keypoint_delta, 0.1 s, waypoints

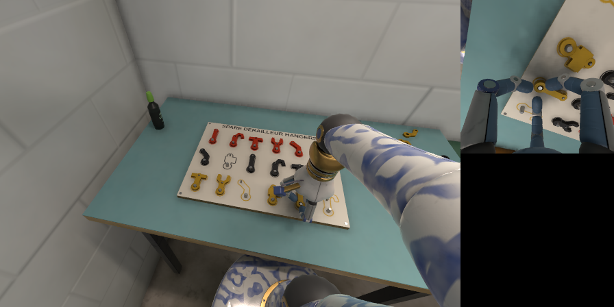R 188 499 267, -1 100 0, 19 0 98, 24, tips 0 -16 131, 20 11 132, -19 11 131. Base. Camera 1509, 0 74 67, 100 0 0

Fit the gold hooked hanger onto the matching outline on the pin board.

R500456500499500496501500504t500495501i500500501m500500501 B500499500
